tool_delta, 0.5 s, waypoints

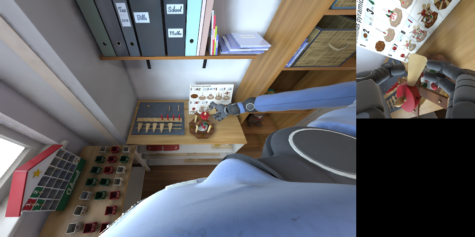R 295 779 652, -26 78 57, 55 61 -58, 44, tips 0 -35 159, 15 33 160, -15 30 161. Base. Head -23 53. Camera 979, 0 80 60, 100 0 0

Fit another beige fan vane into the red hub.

R505493480494498499503t500499499i500500499m500504499 E501500
